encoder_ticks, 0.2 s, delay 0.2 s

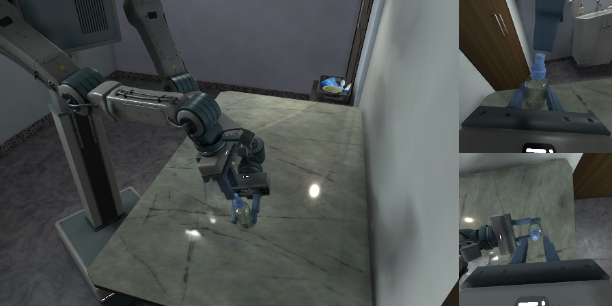R joints 56 -20 42 -1 -84 163, 795 52 269, 21 25 -95, 54 -84 -10, 31. L joints 38 -1 45 -110 49 -102, 820 72 176, 60 -73 -33, -80 -52 -31, 40. Torso joints 876. Camera 1232 -352 790, -61 55 -58, 67 74 0
2688,1817,2525,2040,1098,3907,31,2476,2032,2559,798,2609,882,40,876

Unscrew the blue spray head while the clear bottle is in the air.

2717,1820,2401,2052,1196,3916,31,2475,2032,2561,798,2609,883,30,876
